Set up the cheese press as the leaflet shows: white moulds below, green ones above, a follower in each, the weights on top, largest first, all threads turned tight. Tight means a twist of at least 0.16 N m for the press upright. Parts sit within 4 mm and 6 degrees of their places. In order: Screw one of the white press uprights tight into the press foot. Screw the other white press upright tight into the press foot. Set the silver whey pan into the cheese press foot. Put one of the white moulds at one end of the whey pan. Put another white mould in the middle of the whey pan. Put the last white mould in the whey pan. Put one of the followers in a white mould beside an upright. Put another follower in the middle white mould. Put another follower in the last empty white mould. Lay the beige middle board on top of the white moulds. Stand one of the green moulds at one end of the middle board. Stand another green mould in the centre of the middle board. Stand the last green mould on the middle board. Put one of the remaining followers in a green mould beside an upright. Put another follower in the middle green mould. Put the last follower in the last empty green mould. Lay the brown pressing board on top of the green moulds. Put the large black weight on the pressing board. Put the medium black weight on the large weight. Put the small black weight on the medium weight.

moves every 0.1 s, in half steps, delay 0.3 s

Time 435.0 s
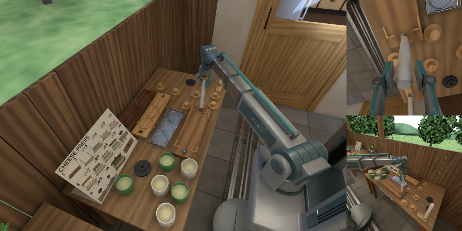C547 R545689498500600500411500546036e555634475

R500500500500482500500
R500500500500496500465
hold
hold
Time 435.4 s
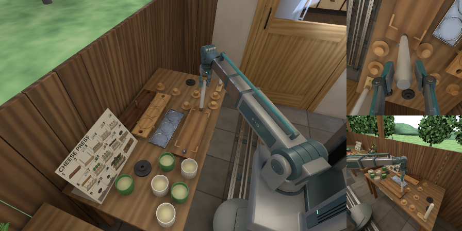C547 R545689498500600500401500484036e555634475

hold
hold
hold
R500500500500504500500
